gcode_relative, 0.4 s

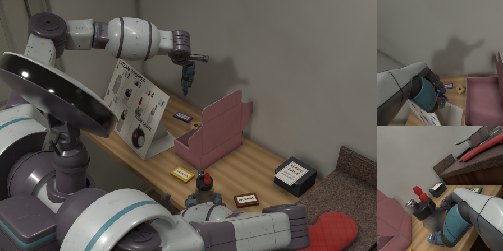R 585 105 68, 73 56 -38, 61 -79 0, 59, tips 21 16 153, 30 96 155, 6 96 154. L 815 413 318, -10 6 -99, -82 -57 4, 7, tips 21 -43 153, 34 -70 154, 8 -72 154. Base. Camera -280 -701 1299, 56 57 -60, 69 -72 -3

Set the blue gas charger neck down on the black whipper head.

T1 G91 G1 X0.0 Y0.0 Z0.0 A0.0 B0.0 C0.0 S44.7
T2 G91 G1 X-78.5 Y-47.4 Z20.8 A0.0 B-0.3 C-7.1 S0.0
